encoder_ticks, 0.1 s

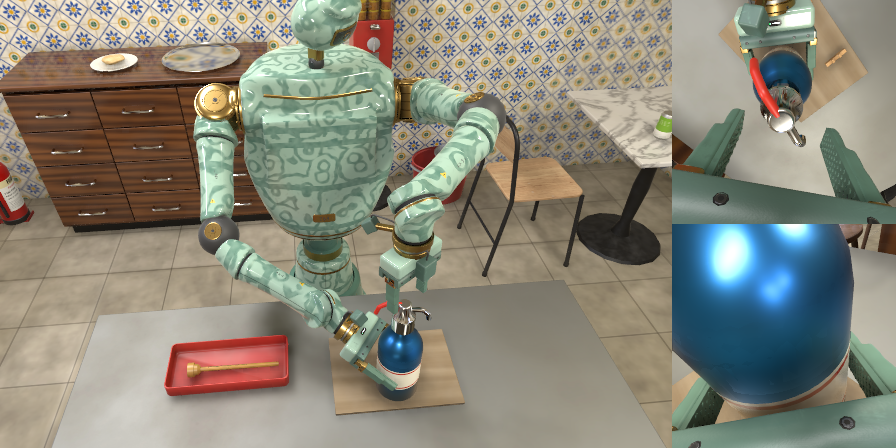R joints 56 7 -83 63 -144 9 16, 567 130 79, 52 77 -38, 83 -56 0, 91. L joints 114 16 -115 65 146 -99 109, 563 128 295, 1 1 -100, -58 81 0, 68. Torso joints 432. Base. Camera 1180 -52 991, -77 6 -64, 9 100 -1
2687,2126,1102,2763,411,2151,2231,91,3348,2229,736,2789,3707,925,3288,68,432,0,0,2048

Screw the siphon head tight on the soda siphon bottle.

2687,2127,1103,2764,410,2150,2230,81,3345,2219,704,2787,3710,959,3563,68,431,0,0,2048
